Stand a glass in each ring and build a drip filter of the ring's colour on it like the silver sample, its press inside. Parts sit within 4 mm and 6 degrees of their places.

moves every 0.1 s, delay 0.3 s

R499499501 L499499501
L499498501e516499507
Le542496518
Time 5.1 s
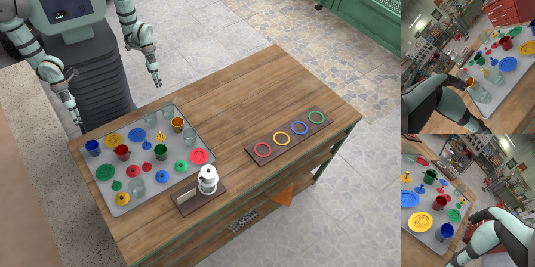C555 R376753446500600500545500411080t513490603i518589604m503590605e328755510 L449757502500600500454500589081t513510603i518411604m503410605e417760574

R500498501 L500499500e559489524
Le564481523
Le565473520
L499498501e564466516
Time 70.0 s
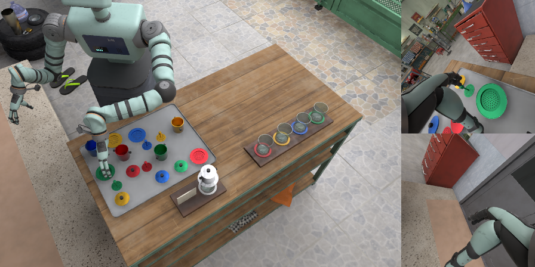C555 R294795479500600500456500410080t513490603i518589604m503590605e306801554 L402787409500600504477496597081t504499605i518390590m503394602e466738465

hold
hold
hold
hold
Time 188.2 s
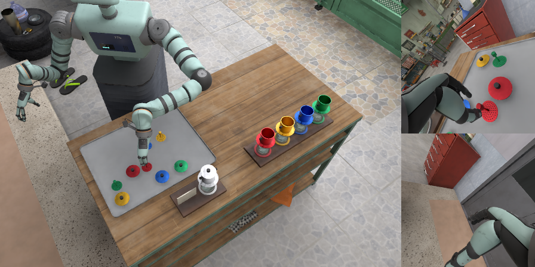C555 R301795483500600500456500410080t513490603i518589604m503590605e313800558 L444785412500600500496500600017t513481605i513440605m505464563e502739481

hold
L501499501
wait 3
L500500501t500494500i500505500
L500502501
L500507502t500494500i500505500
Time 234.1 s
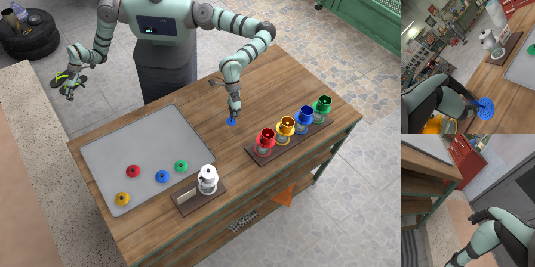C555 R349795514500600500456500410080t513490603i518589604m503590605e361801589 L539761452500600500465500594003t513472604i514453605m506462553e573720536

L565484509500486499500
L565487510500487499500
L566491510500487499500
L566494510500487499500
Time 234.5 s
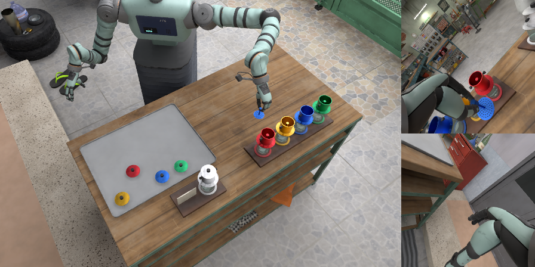C555 R349795514500600500456500410080t513490603i518589604m503590605e361801589 L568754456499600500447500585003t513472604i514453605m506462553e577712548

L564498509500487499500
L555501508500488499500t503489497
L543503507500490499500
L526504504
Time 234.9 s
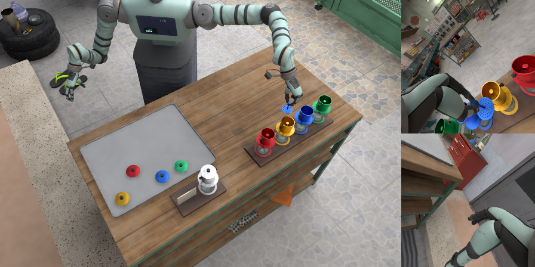C555 R349795514500600500456500410080t513490603i518589604m503590605e361801589 L597750460499600500431499572003t513472604i514453605m506462553e578710552

L510503502500498499500
L502501501
hold
hold
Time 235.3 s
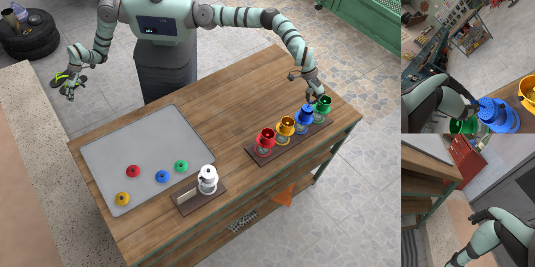C555 R349795513500600500456500410080t513490603i518589604m503590605e361801589 L617751462499600500422499562003t514472604i514452605m506462553e578713548

hold
hold
hold
L497498502
hold
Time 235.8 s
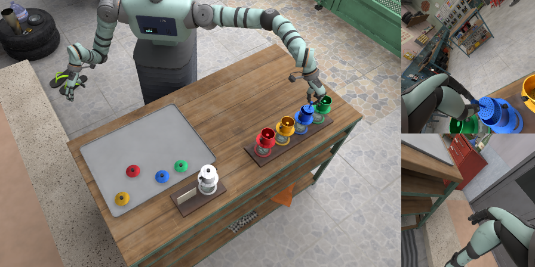C555 R349795513500600500456500410080t513490603i518589604m503590605e361801589 L618752462500600500421500562003t514472604i514452605m506462553e578714548

L498497501
hold
hold
L499499502
hold
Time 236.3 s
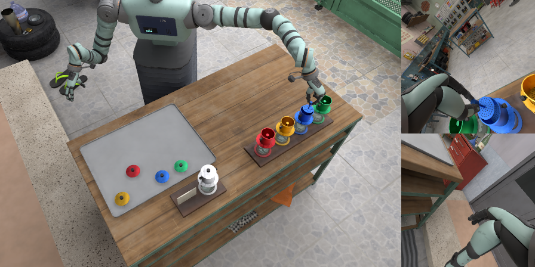C555 R349795513500600500456500410080t513490603i518589604m503590605e361801589 L617752462500600500421500562003t514472604i514452605m506462553e578714548

L498501503
L498504504
L499510503
L499516502
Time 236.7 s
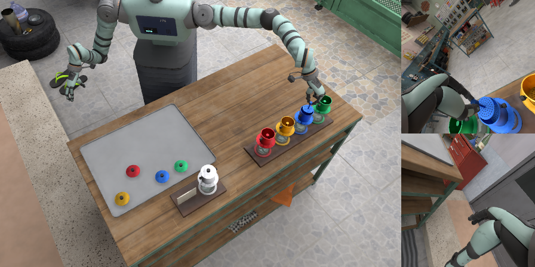C555 R349795513500600500456500410080t513490603i518589604m503590605e361801589 L617752462500600500421500562003t514472604i514452605m506462553e578714548

L499520502
L499521502t500490497
L499518501
L499514501
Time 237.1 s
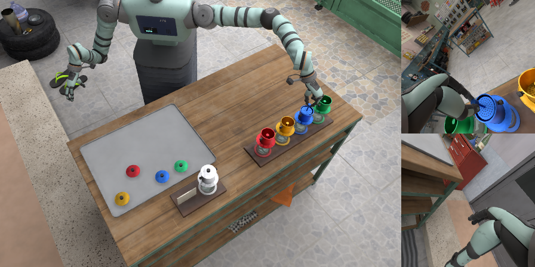C555 R349795514500600500456500410080t513490603i518589604m503590605e361801589 L617758463500600500421500562003t514472604i514452605m506462553e578714550

L499508501
L499503502
L499500502
hold
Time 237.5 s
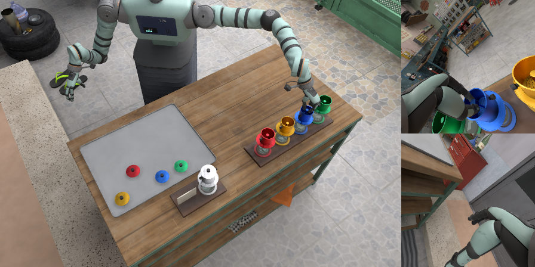C555 R349795513500600500456500410080t513490603i518589604m503590605e361801589 L617767463500600500421500562003t514472604i514452605m506462553e579716549

hold
Lt500495498i500505498
Lt501500500i500501500
Lt500501500i500499500
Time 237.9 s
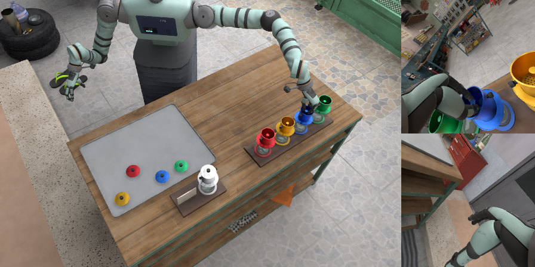C555 R349795513500600500456500410080t513490603i518589604m503590605e361801589 L617768463500600500421500562003t514472604i514452605m506462553e579716550

Lt500501500i500498500
Lt500502500i500498500
Lt500502500i500498500
Li500497500m500500501
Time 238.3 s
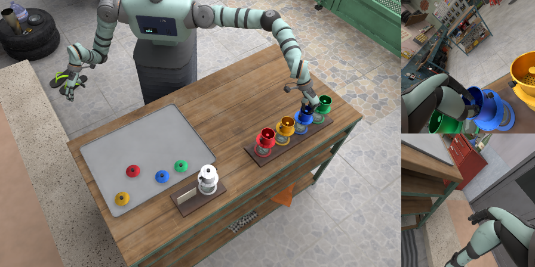C555 R349795513500600500456500410080t513490603i518589604m503590605e361801589 L617768463500600500421500562005t514474604i514451606m506462553e579716550

Lt499500500i499497500m500499503
hold
Lm500500502
L499497501
L499494501m500501501
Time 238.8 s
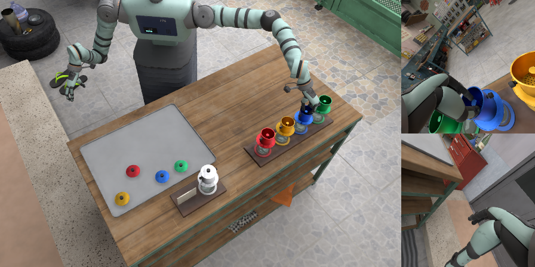C555 R349795513500600500456500410080t513490603i518589604m503590605e361801589 L617768463500600500421500562008t513475604i514448605m506462554e579716550

L499489501i500499500
L499483501m500500502
L499482501
L499487501
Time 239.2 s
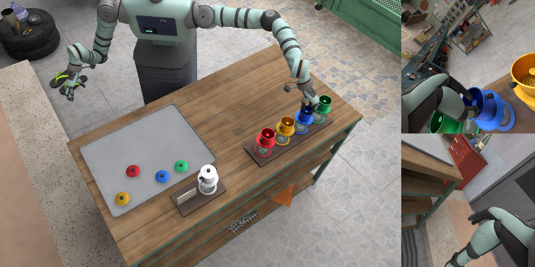C555 R349795513500600500456500410080t513490603i518589604m503590605e361801589 L617767463500600500421500562008t513475604i513447606m506462556e579716550

L499492501m500500502
hold
hold
Lm499500502
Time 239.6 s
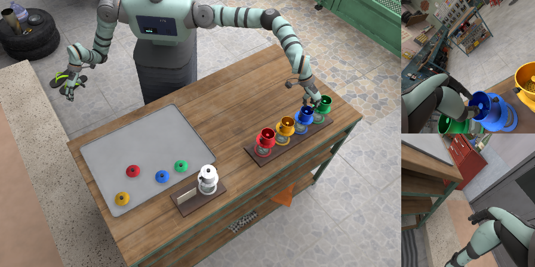C555 R349795514500600500456500410080t513490603i518589604m503590605e361800589 L617761463500600500421500562008t513475604i513446606m506462558e578715550

hold
L498497501t500506500i500495500
L496494501i500494500m500500501
L487492497500502500500
L473492492500505500500m500501501
L459493486499509500500e498497496
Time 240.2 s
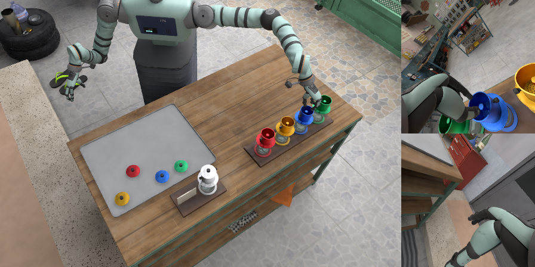C555 R349795513500600500456500410080t513490603i518589604m503590605e361801589 L616761463500600500421500562012t513478604i513444606m505462561e578715550

L447496482499511500500
L440498480500512500500
L438500478500512500500
L438500478500512500500
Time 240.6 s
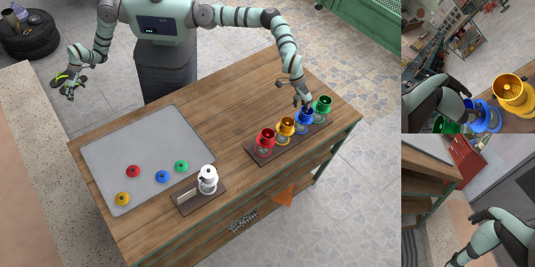C555 R349795513500600500456500410080t513490603i518589604m503590605e361800589 L603758458500600500428500569017t513481604i513440606m505463562e578713549

L438500479500513501500
L438501479500513501500
L439505479500512500500
L440510479500512500500
